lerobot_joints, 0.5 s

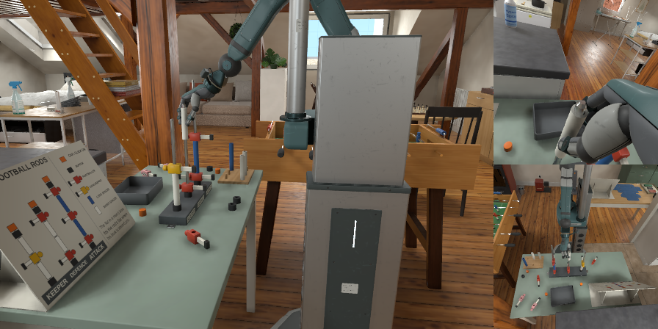R joints -85 20 125 -8 37, 72 536 297, -35 23 -91, 55 83 1, 12, tips 16 32 124, 22 60 126, 4 58 125. Torso joints 696. Base. Camera -1102 175 504, 95 13 -28, 13 -99 0
{"j1.pos": -85.3, "j2.pos": 19.9, "j3.pos": 124.6, "j4.pos": -8.2, "j5.pos": 37.1, "grip.pos": 12, "thumb_x.pos": 15.9, "thumb_y.pos": 32.5, "thumb_z.pos": 124.5, "index_x.pos": 21.9, "index_y.pos": 60.3, "index_z.pos": 125.8, "middle_x.pos": 3.7, "middle_y.pos": 58.0, "middle_z.pos": 124.6, "t1.pos": 696.3, "forward.pos": 0.0, "left.pos": 0.0, "turn_left.pos": 0.0}

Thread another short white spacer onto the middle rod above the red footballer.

{"j1.pos": -85.2, "j2.pos": 36.0, "j3.pos": 123.8, "j4.pos": -23.6, "j5.pos": 37.1, "grip.pos": 0, "thumb_x.pos": 16.8, "thumb_y.pos": 45.0, "thumb_z.pos": 120.9, "index_x.pos": 21.0, "index_y.pos": 52.0, "index_z.pos": 123.1, "middle_x.pos": 4.2, "middle_y.pos": 53.5, "middle_z.pos": 122.9, "t1.pos": 696.3, "forward.pos": 0.0, "left.pos": 0.0, "turn_left.pos": 0.0}
